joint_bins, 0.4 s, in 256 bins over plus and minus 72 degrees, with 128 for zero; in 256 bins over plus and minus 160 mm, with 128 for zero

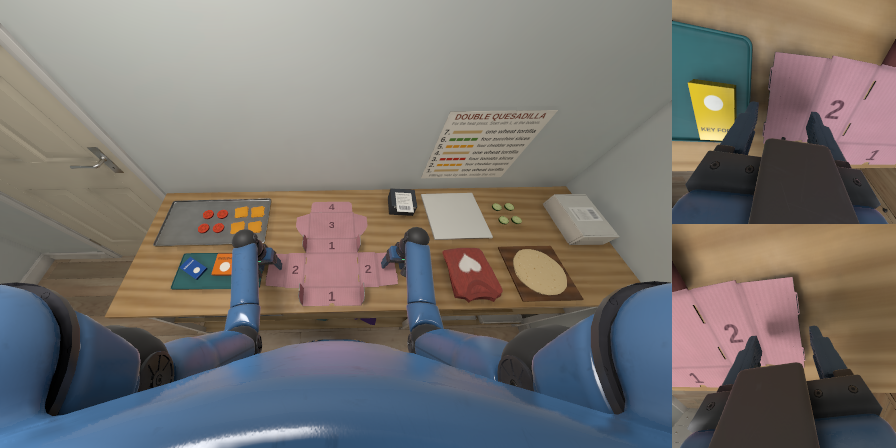R joints 8 5 86 8 -91 -8, 459 -233 45, 0 15 -99, 1 -99 -15, 66. L joints 12 4 86 8 -92 -12, 453 266 44, 0 -14 -99, 1 -99 14, 66. Torso joints 797. Base. Head 0 57. Camera 100 0 909, 54 0 -84, 0 -100 0

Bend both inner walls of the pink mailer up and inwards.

126 129 119 128 136 128 178 127 129 120 128 135 128 180 128 128 128 128 128 128
